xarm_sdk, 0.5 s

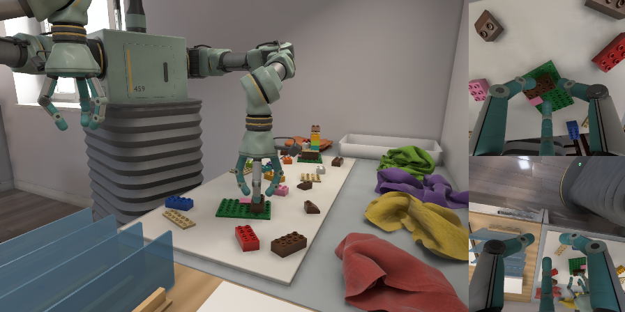R 349 -288 239, 0 0 -100, 0 100 0, 47, tips 0 -31 146, 27 16 147, -27 16 147. L 552 21 65, 0 0 -100, 65 -76 0, 42, tips 0 29 146, 25 -14 146, -25 -14 146. Base. Camera 1009 -462 317, -72 65 -24, 67 74 0
right.set_servo_cartesian([349.3, -288.4, 238.6, 179.9, -0.1, 180.0])
right.set_gripper_position(280)
right.move_thumb(0.0, -31.5, 146.5)
right.move_index(27.2, 15.8, 146.7)
right.move_middle(-27.2, 15.8, 146.7)
left.set_servo_cartesian([552.3, 20.7, 65.5, 180.0, 0.1, 40.9])
left.set_gripper_position(249)
left.move_thumb(0.0, 28.7, 146.3)
left.move_index(25.2, -14.3, 146.3)
left.move_middle(-25.2, -14.1, 146.4)
base.move(0.0, 0.0, 0.0)

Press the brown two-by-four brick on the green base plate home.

right.move_thumb(0.0, -31.5, 147.1)
right.move_index(26.9, 16.2, 146.8)
right.move_middle(-26.9, 16.2, 146.8)
left.set_servo_cartesian([545.9, 29.2, 65.6, 180.0, 0.1, 40.9])
left.set_gripper_position(154)
left.move_thumb(0.0, 20.6, 146.2)
left.move_index(18.5, -10.9, 146.3)
left.move_middle(-17.5, -10.2, 146.4)
base.move(-0.1, -0.1, 0.0)
